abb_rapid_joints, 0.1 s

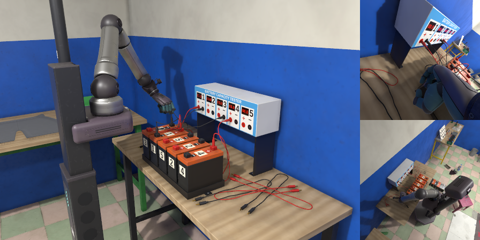R joints -59 43 -22 108 142 -43 -42, 456 181 1008, 11 1 -99, 46 -89 4, 8, tips 18 31 106, 18 64 108, 6 43 74, -10 40 66, -21 40 59. Torso joints 829. Base. Camera -305 -1214 1502, 49 81 -32, 85 -52 -2
MoveAbsJ [-58.8,43.2,-21.5,108.2,141.9,-43.0,-42.3], vmax, fine, tool0;
g_MoveTo 7.8;
Set_thumb [17.5,30.7,106.4];
Set_index [17.9,63.6,107.9];
Set_middle [6.2,43.5,74.3];
Set_ring [-10.0,39.8,66.0];
Set_little [-21.1,39.6,59.3];
Set_torso [828.6];
Set_base [0.0,0.0,0.0];

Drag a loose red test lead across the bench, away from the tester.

MoveAbsJ [-50.1,54.6,-16.2,91.3,144.6,-47.2,-46.0], vmax, fine, tool0;
g_MoveTo 7.9;
Set_thumb [17.9,30.8,106.5];
Set_index [17.9,63.4,107.9];
Set_middle [6.2,43.6,74.5];
Set_ring [-10.0,39.7,65.9];
Set_little [-20.8,39.6,59.3];
Set_base [0.1,0.0,0.0];
